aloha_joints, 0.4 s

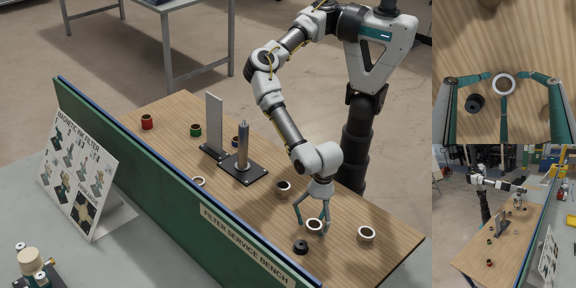R joints 84 8 -115 73 -88 64 130, 508 76 843, 0 0 -100, -44 90 0, 70, tips 0 -42 200, 36 21 200, -36 21 200. Torso joints 455. Base. Camera 1524 459 1968, -63 -49 -60, -61 79 -1
[1.474, 0.138, -2.006, 1.270, -1.542, 1.115, 2.267, 0.40, 0.000, -0.042, 0.200, 0.036, 0.021, 0.200, -0.036, 0.021, 0.200, 0.455, 0.000, 0.000, 0.000]

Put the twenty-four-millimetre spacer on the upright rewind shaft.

[1.474, 0.139, -2.006, 1.271, -1.542, 1.115, 2.268, 0.19, 0.000, -0.024, 0.198, 0.017, 0.010, 0.197, -0.017, 0.010, 0.197, 0.455, 0.000, 0.000, 0.000]
